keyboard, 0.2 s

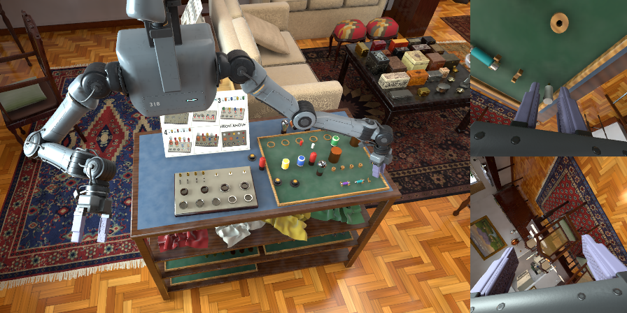R -426 885 456, -6 47 -88, 31 85 43, 94. L 662 1169 935, 16 97 -19, 77 0 64, 28. Base. Camera 2030, 0 75 66, 100 0 0

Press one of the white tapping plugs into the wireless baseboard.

L> x6
